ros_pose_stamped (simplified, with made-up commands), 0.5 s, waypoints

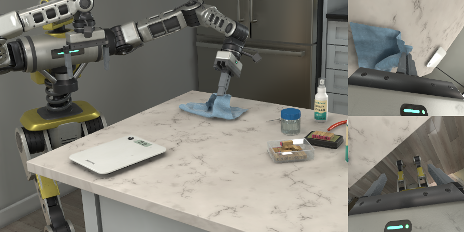R 341 -14 1093, 0 0 -100, 0 -100 0, 110. L 549 341 998, 29 -49 -82, 43 -70 57, 2. Camera 2022 -611 1523, -84 44 -32, 48 87 -5
right_pose: {position: {x: 0.3412, y: -0.0138, z: 1.0928}, orientation: {x: -1.000, y: 0.000, z: 0.000, w: 0.000}}
right_gripper: {position: 0.1100}
left_pose: {position: {x: 0.5493, y: 0.3415, z: 0.9975}, orientation: {x: 0.919, y: 0.257, z: 0.078, w: 0.289}}
left_gripper: {position: 0.0023}

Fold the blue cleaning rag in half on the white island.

right_pose: {position: {x: 0.3411, y: -0.0136, z: 1.0928}, orientation: {x: -1.000, y: 0.000, z: 0.000, w: 0.000}}
left_pose: {position: {x: 0.5315, y: 0.3819, z: 0.9705}, orientation: {x: 0.918, y: 0.257, z: 0.078, w: 0.290}}
left_gripper: {position: 0.0041}
